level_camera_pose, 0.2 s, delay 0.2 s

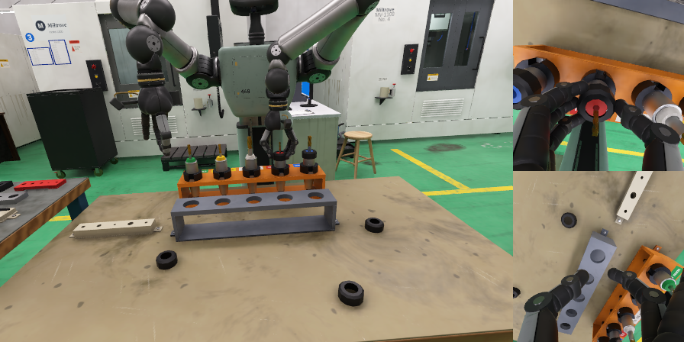R -242 182 664, 1 100 0, -51 1 86, 23, tips 0 -21 145, 23 103 129, 0 20 147, -23 103 129. L 63 283 883, 0 100 0, -98 0 -18, 43, tips 0 28 144, 23 -22 145, 0 -32 147, -23 -23 146. Base. Camera 450, -2 36 93, 100 5 0
R440545416501600500449501586023t500500500i500500500m500500500r500500500 L516571471500600500402500482043t500500500i500500500m500500500r500500500 B500500500

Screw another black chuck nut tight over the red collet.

L516571471500600500401500515028t500478492i500505499m500520495r500508498
